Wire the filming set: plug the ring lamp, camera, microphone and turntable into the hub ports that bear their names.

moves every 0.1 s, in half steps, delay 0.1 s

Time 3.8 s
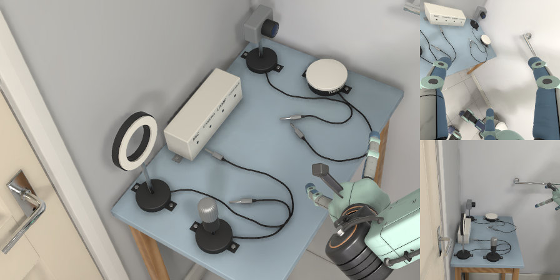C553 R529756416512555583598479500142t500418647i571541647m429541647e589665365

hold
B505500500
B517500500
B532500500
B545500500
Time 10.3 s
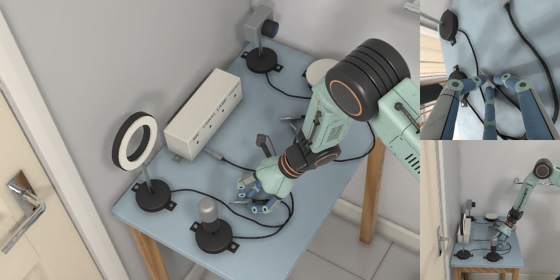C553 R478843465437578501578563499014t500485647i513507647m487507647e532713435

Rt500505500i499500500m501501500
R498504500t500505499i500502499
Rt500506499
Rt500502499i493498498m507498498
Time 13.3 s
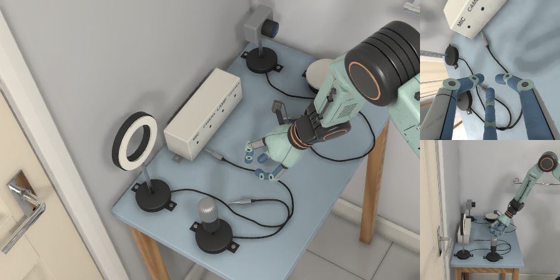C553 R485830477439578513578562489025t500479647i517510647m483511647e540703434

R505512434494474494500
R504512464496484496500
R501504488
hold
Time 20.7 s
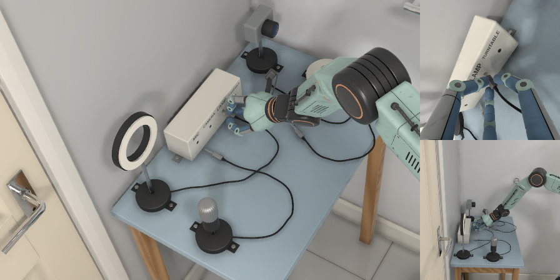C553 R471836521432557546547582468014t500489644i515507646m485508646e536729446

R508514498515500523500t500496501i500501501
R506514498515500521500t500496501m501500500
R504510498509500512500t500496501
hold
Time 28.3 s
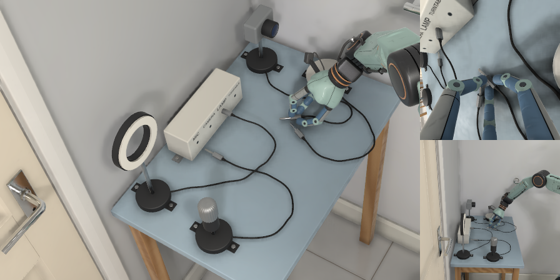C553 R510844524437578497578563504013t500486646i513506646m487506646e561739460

Rt500501500i499501500m502501500
Rt500503498i495498498m506499498
Rt500506496i490496495m510496495
Rt500508496i488495494m512495494
R500502500t500507496
R500492500i489496495
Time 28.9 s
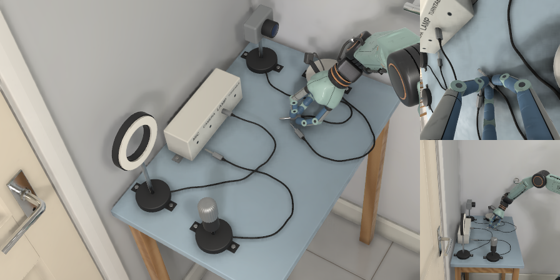C553 R510844523437578497578563504009t500489646i512505645m488505646e561739460

R500480498
R496466498t500503498m512496494
R492460496500500502500t500503499i488496494
R485456489500512508500m512497494
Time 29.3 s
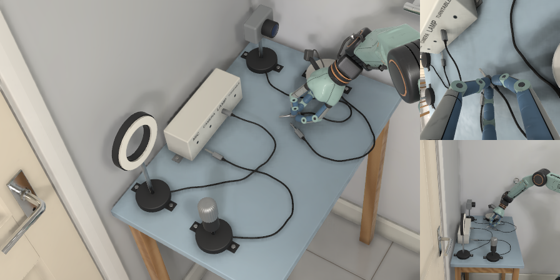C553 R510840523437578497578563504006t500492644i512505646m488504646e561735459

R473456481499524514500
R461464472501528516500i488497494
R456476468499530514500t500502499m513497494
R452486468500530510500i487497494
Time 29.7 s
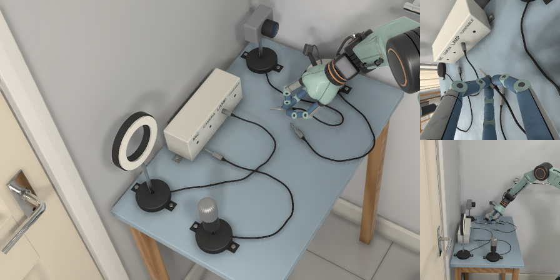C553 R504831520431572507572569493006t500492644i512505646m488504646e558723455

R450494466500528506500
R448502463500528502500
R446506465500528502500
R448508465500526500500i487497494
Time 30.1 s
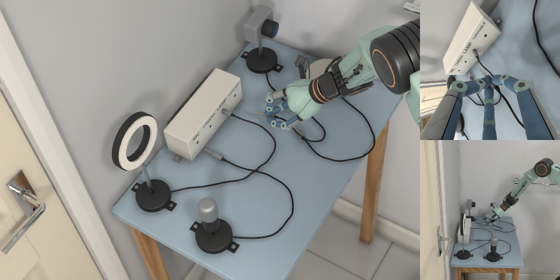C553 R493829513431569522565573478006t500492644i512505646m488505646e550716448

R448512465498524498500m514498493
R448516467498522496500
R449518470498522494500t500501499i487498494
R459518474498518496500m513498494
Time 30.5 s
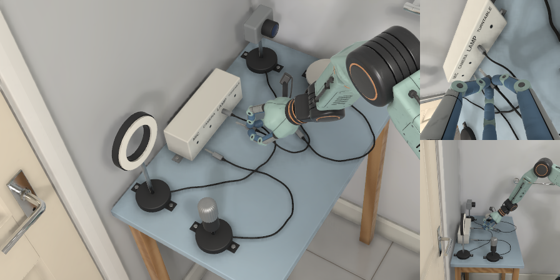C553 R480832505438570535561571464006t500492644i512505646m489505646e537714440

R471514481498512498500t500501500
R486508489
R496502498t500501500
hold
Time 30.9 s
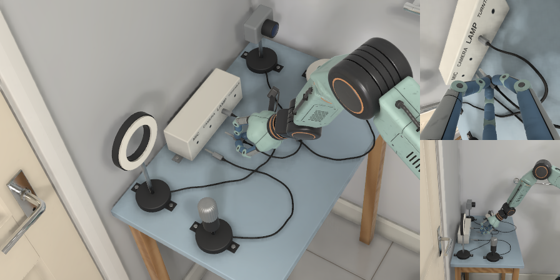C553 R475835502442572539559570459007t500492645i512506646m489505646e534715438

R500500500
R498500502
R485500511500500498500
R473500519500498496500i486498494
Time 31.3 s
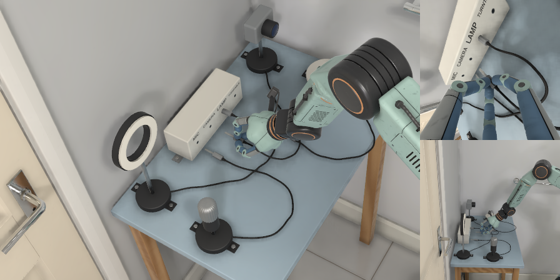C553 R474835502442572539559570459007t500492645i512506646m488505646e533716438

R469498521498496496500t501500500
R471498521m514498493
R477498517i486498493
R483500511
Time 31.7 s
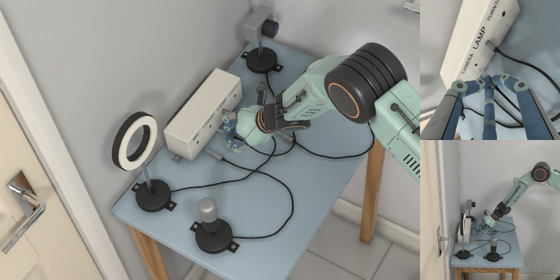C553 R469835506443573537561568460007t500492645i512506646m488505646e532719438

R488500507
R490498508
R488498509
R483498511
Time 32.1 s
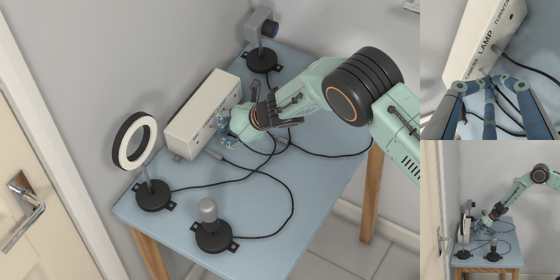C553 R466835508443573537561568460007t500492645i512506646m488505646e531721438

R483498511
R486500509
Rt500504498i490494495m511494495
R494500504m511493494
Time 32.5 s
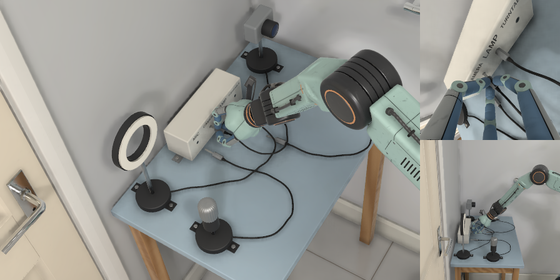C553 R463834510443574537561568460008t500492645i512508646m488507646e531723439

hold
Ri489495494m511495494
Rt500502499i489495495
R498500500504498506500t500501500i495498498m505498498
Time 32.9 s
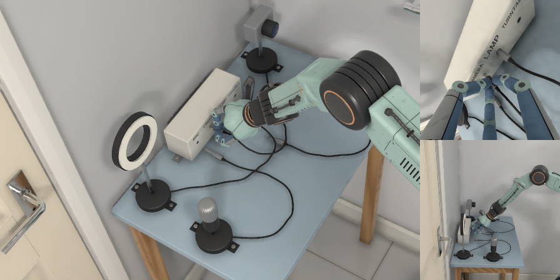C553 R463835511443574537562568460006t500494644i512506646m488506646e531723439

R500502496509500516500t500499500i501500500m499500500
R504504496513502523500t500497500i502501500m498501500
R506508498517502523500t500495500i503502500m496502500
R506510498517502523500m497502500
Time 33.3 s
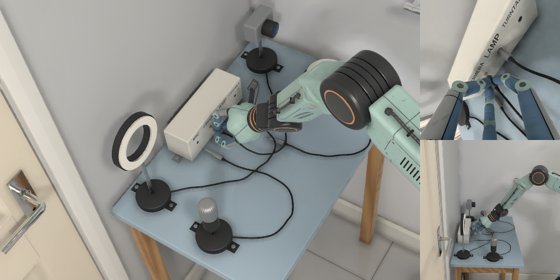C553 R463835510435563542553577465010t500492644i514507646m486506646e531725440

R508512498515502523500t500496500
R508514496515502525500t500495501i500501500
R506516496517502525500t500494502m500501500
R504512498513502519500
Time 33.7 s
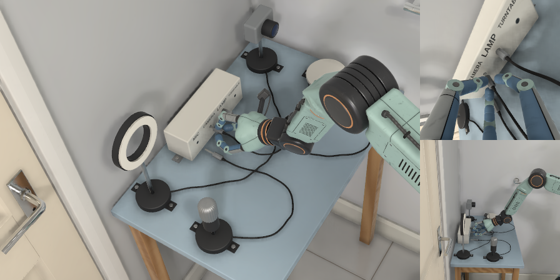C553 R464837510427548549540588473017t500487644i516509646m484508646e531730442

R502506498
Rt500499501
Rt500498501m501500500
Ri496498500m504498500
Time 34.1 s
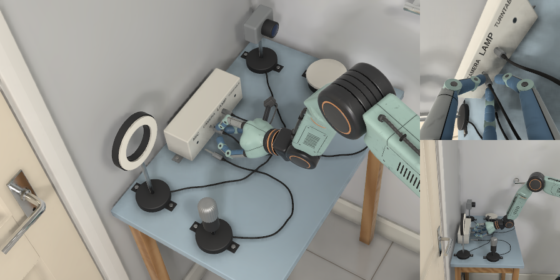C553 R465838509424539552532592478020t500482646i516509646m484509646e530735443

Rt500499500
Ri496498500m504498500
Ri496498500m504498500
Ri496498500m504498500
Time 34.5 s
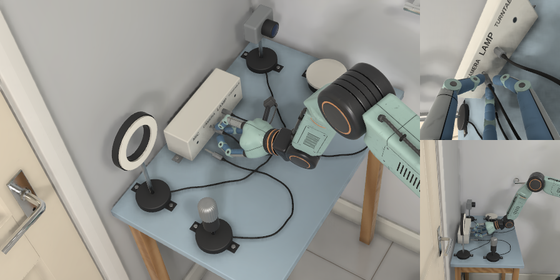C553 R464838509424539552532592478014t500481647i511507646m489506647e530735443

Ri496498500m504498500
Rt500501499i499499499m501499499
Rt500514494i483490489m517490489
Rt500525486i471483475m530483475
